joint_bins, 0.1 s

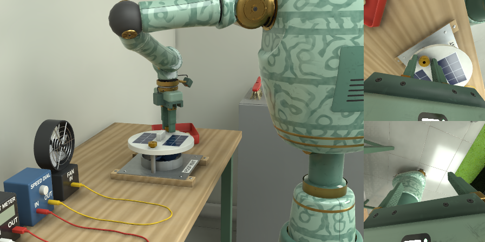R joints 7 -2 12 94 135 122 126, 372 -294 -9, 0 0 -100, 0 -100 0, 110. L joints 5 89 -38 126 87 -74 167, 263 405 118, 0 0 -100, -97 -25 0, 34. Torso joints 472. Base. Camera -1179 735 545, 93 -24 -27, -25 -97 -1

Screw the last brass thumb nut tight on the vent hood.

128 128 128 128 128 128 128 255 128 128 128 129 127 129 84 0 128 128 128 128
